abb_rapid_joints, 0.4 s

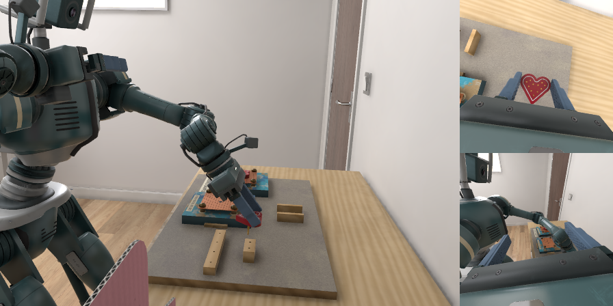R joints 32 44 25 113 -44 93 -39, 322 -258 416, 3 100 -7, 97 -1 24, 110. L joints 75 1 -80 78 -143 90 80, 572 -53 115, 59 7 -80, 13 -99 0, 58. Torso joints 362. Base. Camera 707 -846 458, -23 94 -25, 97 24 2
T_ROB_R: MoveAbsJ [32.3,44.1,24.6,113.4,-43.8,93.0,-38.5], vmax, fine, tool0;
T_ROB_R: g_MoveTo 110.0;
T_ROB_L: MoveAbsJ [74.6,1.0,-80.2,77.8,-143.5,89.7,80.3], vmax, fine, tool0;
T_ROB_L: g_MoveTo 58.3;
Set_torso [361.8];
Set_base [0.0,0.0,0.0];

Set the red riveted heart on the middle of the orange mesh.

T_ROB_L: MoveAbsJ [73.1,16.3,-78.7,100.4,-141.9,96.3,83.7], vmax, fine, tool0;
T_ROB_L: g_MoveTo 50.1;
